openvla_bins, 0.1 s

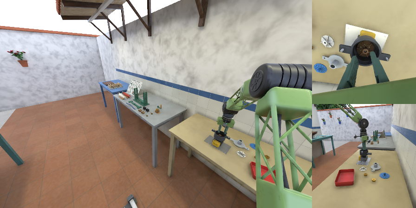R 563 246 893, 1 90 44, -92 -16 35, 34. Base. Camera 740, 0 -90 -43

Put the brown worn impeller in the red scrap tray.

127 128 127 128 128 128 83 128 128 128
